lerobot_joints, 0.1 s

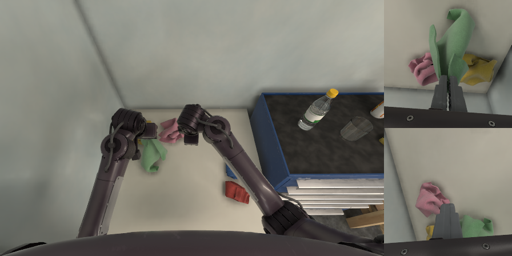R joints 18 2 -34 95 -29 -91 -24, 518 0 1054, 37 -1 -93, -93 4 -37, 0. L joints 0 4 -9 111 -4 -89 14, 505 177 1054, 36 0 -93, 0 100 0, 3. Torso joints 943. Base. Head 0 54. Camera 128 1 1644, 58 0 -82, 0 -100 0
{"right_j1.pos": 18.4, "right_j2.pos": 2.2, "right_j3.pos": -34.0, "right_j4.pos": 94.7, "right_j5.pos": -29.3, "right_j6.pos": -91.0, "right_j7.pos": -24.1, "right_grip.pos": 0, "left_j1.pos": -0.3, "left_j2.pos": 3.7, "left_j3.pos": -8.9, "left_j4.pos": 111.3, "left_j5.pos": -4.4, "left_j6.pos": -89.4, "left_j7.pos": 13.9, "left_grip.pos": 3, "t1.pos": 942.8, "forward.pos": 0.0, "left.pos": 0.0, "turn_left.pos": 0.0, "pan.pos": 0.0, "tilt.pos": 54.4}

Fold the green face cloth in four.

{"right_j1.pos": 18.4, "right_j2.pos": 2.2, "right_j3.pos": -34.0, "right_j4.pos": 94.7, "right_j5.pos": -29.3, "right_j6.pos": -91.0, "right_j7.pos": -24.1, "right_grip.pos": 0, "left_j1.pos": -0.3, "left_j2.pos": 3.8, "left_j3.pos": -8.9, "left_j4.pos": 111.3, "left_j5.pos": -4.4, "left_j6.pos": -89.4, "left_j7.pos": 14.0, "left_grip.pos": 0, "t1.pos": 942.8, "forward.pos": 0.0, "left.pos": 0.0, "turn_left.pos": 0.0, "pan.pos": 0.0, "tilt.pos": 54.4}
